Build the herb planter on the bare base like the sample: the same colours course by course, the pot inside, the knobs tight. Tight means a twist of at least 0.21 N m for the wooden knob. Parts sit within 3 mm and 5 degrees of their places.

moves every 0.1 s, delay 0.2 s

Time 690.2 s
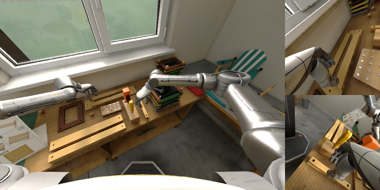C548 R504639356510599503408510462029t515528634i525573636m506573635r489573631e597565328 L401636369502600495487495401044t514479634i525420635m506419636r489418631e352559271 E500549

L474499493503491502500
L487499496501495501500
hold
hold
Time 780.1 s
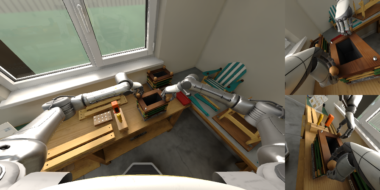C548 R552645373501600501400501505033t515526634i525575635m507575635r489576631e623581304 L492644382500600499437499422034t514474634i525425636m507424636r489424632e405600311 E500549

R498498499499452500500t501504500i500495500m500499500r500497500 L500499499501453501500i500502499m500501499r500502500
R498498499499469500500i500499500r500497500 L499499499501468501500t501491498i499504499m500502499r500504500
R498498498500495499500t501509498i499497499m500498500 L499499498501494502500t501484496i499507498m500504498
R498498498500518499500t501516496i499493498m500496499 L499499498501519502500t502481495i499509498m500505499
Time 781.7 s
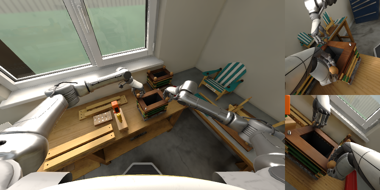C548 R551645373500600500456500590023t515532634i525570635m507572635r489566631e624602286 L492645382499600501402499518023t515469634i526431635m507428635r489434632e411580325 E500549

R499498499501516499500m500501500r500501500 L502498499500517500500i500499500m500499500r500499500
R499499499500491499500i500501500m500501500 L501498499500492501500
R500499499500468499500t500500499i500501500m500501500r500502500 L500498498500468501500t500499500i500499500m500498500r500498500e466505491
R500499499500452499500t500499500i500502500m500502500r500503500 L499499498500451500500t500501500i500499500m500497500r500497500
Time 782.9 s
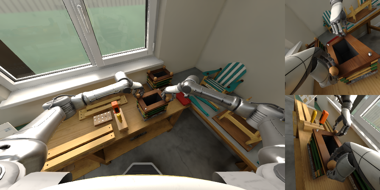C548 R552646373501600501404501529033t515526634i525575635m507576635r489576631e628583298 L493644382500600499420499440033t515474634i526425636m507425635r489425632e403595313 E500549

R498497499499445500500i500495500m500495500r500494500 L500499500501445501500t501494500
R498497499499456500500t500501500i500499500m500499500r500496500 L500500499501456501500t500498500i500501500m499500500r500503500
R499498498499470500500t500506498i500497499m500498499r500497500 L500499498501471502500t501492498i499504498m500501499r500503500
Rt501514496i499494498m499497498 L500499497501486502500t501484496i499507498m500502499
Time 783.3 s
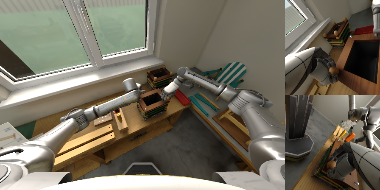C548 R552645373499600501417500444027t515529635i525572636m507571636r489570632e610579315 L493644382502600500496500400027t515472635i525429636m507428635r489430632e421613306 E500549

R499498498500496499500t501515496i499493498 L499499498t501485496m500504499
R498498498500499499500t501511497i499496499m500497499 Lt501489497
R498498498t501512497i499494499m500495499r500498500 L499499499500500500500t501489497r500501500
Rt501514497 Lt501489498
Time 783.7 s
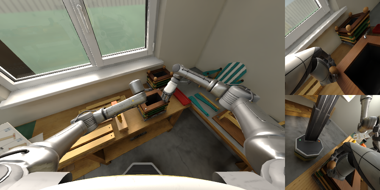C548 R551645372499600501429500430024t515531634i525570635m506572635r489568631e607579318 L493644382500600501515501401025t515470634i525429635m506428635r489433632e425615305 E500549

R498498498500506500500t501517495i499492498m500494498 L499499499500505500500t501489497
R499498498500516500500t501517495m500495498 L499499499500516500500t501489497
R499499499500530500500t501517495e522503483 L499499499500530500500t501489497
R499499499500545500500t501517495 L498500499500545500500t501488497
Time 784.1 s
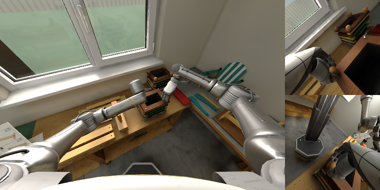C548 R551645372500600500428500431024t515530634i524570635m506571635r489566631e608579317 L493644382500600501513501401025t515470634i525430635m506428635r489434632e425614305 E500549

R499499498501555500500t501516495 L498499499500555500500t501486497i499508498m500504499
R499499499501559500500t501516495 L498499499500559499500t501484496
R500499499501559501500t501516495 L498499499500559499500t501483495i498509497m501505498
R499499498501558502500t500516496e519525462 L498500500499558499500t501484495
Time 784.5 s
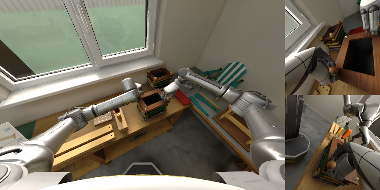C548 R552645373501600500400501491024t515531634i524570635m506571635r489566631e624581304 L493644382499600500448500414024t515470634i526430635m506428635r489434632e407603309 E500549

R499499498501557502500t500516496e505542463 L498500501499557499500t501484495
R498499499501557501500t500515496m500494498 L499499501499556499500t501484496
R498499499501557500500t500515496 L499499501500557499500t501484496
R498499499502558500500t500515496 L500498501500558499500t501484496
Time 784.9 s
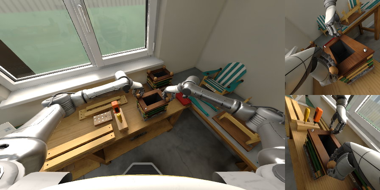C548 R552645373500600499425501566024t515532634i525571635m506572635r489566631e628594290 L492645382499600500402499478024t515470634i525430635m507428635r489434632e405584321 E500549

R499499500502556500500t500510498i500494499m500496499 L501498500500556499500t500490498i499506499m500504499
R499499499501546499500t500502500i500499500m500499500 L501498500499546500500t500498500i500502500m500501500
R499499499500530499500t500500499i500501500m500501500 L502498499499529500500t500501500i500500499m500500499
R499499499500504499500t500500499r500501500 L501498499500504501500i500500499m500499500r500499500
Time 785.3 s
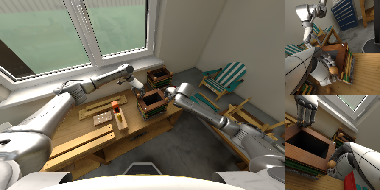C548 R552645373499600500492499600024t515531634i525570635m506572635r489566631e614613285 L492644382501600501415500553025t515470634i525430635m507428635r489434632e425578330 E500549

R500499499500479499500t500500499i500501500m500501500r500502500 L500499498500479501500t500500499i499499500r500498500
R500498498500458499500t500499500i500502500r500502500 L499499498500458501500t500500499m500498500r500498500
R500498498501446499500t500498500i500504500m500504500r500504500 L498499498500447500500t500501500i499498500m500498500r500497500e448512480
R500498499501442500500t500498500i500503500m500502500 L498499498500443499500t500501500
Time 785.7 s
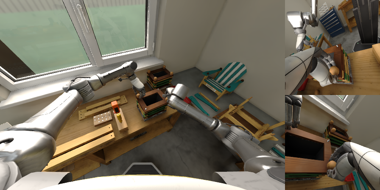C548 R551645372499600500496500600027t515529634i525572635m506573635r489567631e614612284 L493644382500600501417500556029t515472634i526428635m507427635r489433632e424578329 E500549

R501498500500443501500t500498500r500504500 L499500497500443499500i500499500e463524473
R502498500499444501500r500505500 L500500497500443498500i500499500r500499500e479539469
R502498501500444500500r500505500e496460536 L501499498501443498500r500499500
R500497500500443500500 L501499499502442499500i500499500r500496500
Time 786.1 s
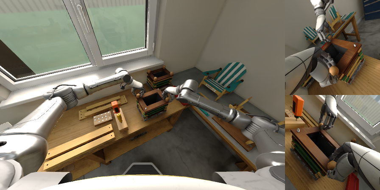C548 R551646372501600500421501561033t515527634i525575635m506576636r489572631e629587293 L492645382499600499404498473032t515474634i525426635m507425635r489430632e403589317 E500549

R498497499499441501500t500501501i500498500m500498500r500497500 L500500499501441500500t500499500i500501500m500501500r500501500
R498496500499440501500t501504501i500495500m500494500r500495500 L500499499501441500500t501496500i500504500m500504500
R498497500499441501500t501505500i500495500r500495500 L500499499501442500500
R498498499499451500500t500502500i500499500m500499500r500497500 L500499499501452501500i500504500m500504500
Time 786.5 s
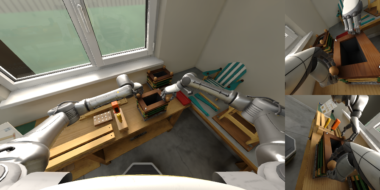C548 R552646373501600501401501486031t515527634i525574635m506574636r489574632e620580308 L493644382501600499453499412031t515473634i525426635m507426635r489429632e411607308 E500549

R499498498499466499500t501508498i499496499m500499499r500496500 L500499498501466501500i500501500m500499500r500502500
R499498498499491499500t501514496i499492498m500497498 L499500498501491501500t501490498i499503499m500501499
R499498498500516500500t501518495i499490497m500495498 L499500498501516501500t501484496i499506498m500503499
R499498498500538500500t501514496i499493497m500496498 L498499499500538501500t501484496i499507498m500505499
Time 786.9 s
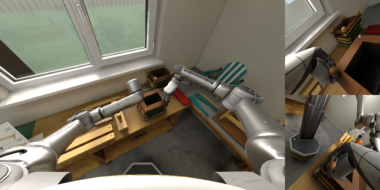C548 R552645372500600501425500433026t515530634i525571635m506571635r489568632e609579316 L493644382502600500509500400027t515472634i525429635m507427635r489431632e423614305 E500549

R499498498500552500500t501513497i499493498m500496499r500499500e537504468 L498499499500552501500t501484496i500508498m500505499r500501500e456470510
R499498499500559500500t501514496m500495498 L498499499500558500500t501484496m500506498
R500499499501559500500t501516495i499492498 L498499500500559499500t501484496r500501500
R499499498501558501500t501517495i499491497m500494498e524519462 L498499500500559499500t501485496
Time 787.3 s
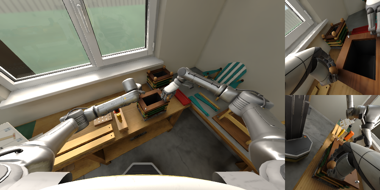C548 R551646373501600500404501473024t515531634i525570635m506571635r489567632e618580309 L493645382500600500465500406024t515470634i525430635m507428635r489432632e412608307 E500549

R499498498501557502500t501516495e511537462 L498499501500558499500t501485496
R499498498501557502500t501516496i499491498 L498499501500556499500t501485496
R498498499502557501500t501516496 L499498501500556499500t501485496
R498498499502558500500t501515496 L500497501500558499500t501485496
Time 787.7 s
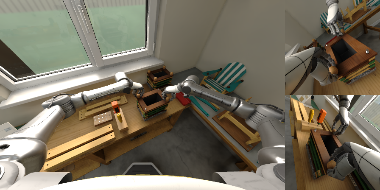C548 R552646373500600499419501559024t515531634i525571635m506572635r489566631e629592291 L493645382499600500404499471023t515469634i525431635m507429635r489433632e404585320 E500549

R498499499501558500500t500513496i498492497m500494498 L500497501499558499500t500488497i499506499m500505499
R498498499501551500500t500506498i499497499m500498499 L501497500499551499500t500495499i499502500m500502500
R499498499501538499500t500501500i500501500m500501500 L502497499499538500500t500501500i500500499m500500499
R499498499501514499500t500501500r500501500 L502497499500514501500i500500499m500500499r500499500
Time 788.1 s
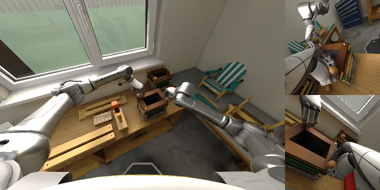C548 R552645373499600500486500599024t515531634i525571635m506572635r489566631e616611285 L492645382501600501412500547023t515469634i526430635m507428635r489433632e423578329 E500549

R499498499500488499500t500500499i500501500m500501500r500502500 L501497498500489501500i500500499m500499500r500498500
R499498498500465499500t500500499i500501500m500501500r500502500 L500498498500465500500t500499499i500499500m500498500r500498500
R500498498500450499500t500499500i500503500m500502500r500503500 L498499498500450500500t500500499i500498500m500497500r500497500
R500498499500443500500t500497500i500503500m500503500r500503500 L498500498500443500500t500500499i500498500m500498500
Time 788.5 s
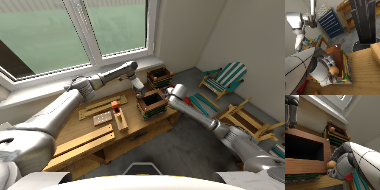C548 R551645372499600500501500600027t515529634i525572635m506573635r489567631e613613285 L493644382500600500420500560027t515472634i526429635m507428635r489432632e425578330 E500549

R501498500500441500500m500502500 L499500498500442499500e458522473
R501499500500441501500r500504500 L500500498501442498500e473533471
R502498500500443501500r500506500 L501499498501443498500r500499500
R501497501500443501500e485472537 L501499498501442499500t500501500i500499500r500497500
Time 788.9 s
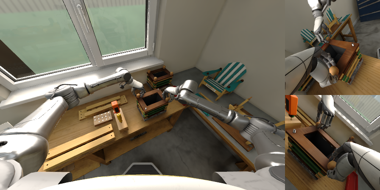C548 R551646372502600500425501566033t515527634i525575635m506576635r489571632e629589292 L492645382499600499402499480030t515472633i526426635m507425635r489429632e403588318 E500549

R500497500500442501500m500499500r500499500 L501499498501441499500t500502501i499499501r500501500
R498497499499440501500t500503501i499496500m500496500r500494500 L500500499501441500500t500502501i499502501m500503501
R498497499499440500500m500495500 L500499499501441500500i499504501m500504501r500503500
R497497499499448500500t501504500i500495500m500495500 L499500499501448501500i500506500m500505500
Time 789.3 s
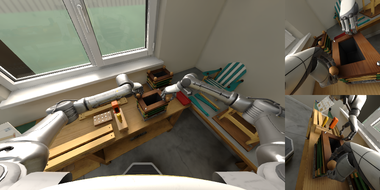C548 R552646373501600502400501492033t515526634i525575635m506575635r489574632e621581306 L493644382501600499447500415032t515474634i525425635m507425635r489429632e409605308 E500549

R498498499499460500500t500502500i500499500m500499500r500497500 L499500499501460501500t500497499i500502499m500501499
R499498499499484500500t501508498i500496499m500499499 L499499498501484502500t501491499i499504499m500502499r500503500
R499498498499509499500t501514496i499493498m500497498 L500499497500509502500t501485497i499507498m499503499
R499498498500533499500t501516495i499491497m500496498e523502483 L499499498500533501500t501484496i499509497m499504498
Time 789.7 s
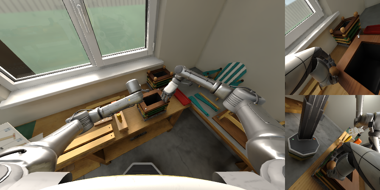C549 R551646372499600501425500433027t515529635i525572636m506571636r489569632e609579316 L493644382502600500509500400028t515473634i525430635m507429635r489431632e423614305 E500549

R499499498500548500500t501511497i499494498m500497499 L499499499500549500500t501486496i499510497m500505498
R499498498500557500500t501512497i499493498 L498499499501557500500t501486496i499510497m500507498r500501500
R500499498500560500500t501514496i499492498m500497499 L498498499501559500500t500486496
R499499498501559501500t501515496 L498498500500559499500t500486496
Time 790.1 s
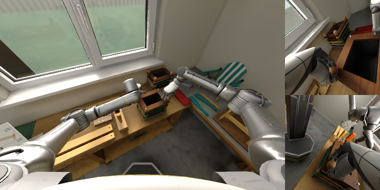C548 R552646373501600500403501476024t515531634i525571635m506571635r489568632e621581306 L493645381500600500461500408024t515470633i525431635m506429635r489434632e409606308 E500549

R499498497501557502500t501514496i499491498e515531461 L498499500499557499500t500486497
R498498497502556502500t501514496 L498499501500556499500t500486497
R498498498502557501500t501514496m500496499 L499498501500556500500t500486497
R497498499501557500500t500513496i498490497 L499498501500557499500t500485496m500505498
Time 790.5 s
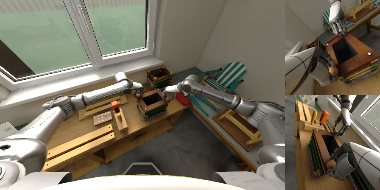C548 R552646373501600499411501546024t515532634i525572635m506571635r489568632e629585295 L493645382499600500410499456023t515470633i525431635m506429635r489434632e402591316 E500549

R497498499501559500500t500513496 L500498501499559499500t500485496
R498498499501553500500t500507498i499495498m500498499 L500498500499553499500t500493498i499504499m500503499
R498498499501543500500t500501500i501500500m500501500 L501497500499543499500t500501500i500501500m500501500
R498498499501528499500t500500499i501501500r500501500 L501497499500528500500i500499500m500499500r500499500
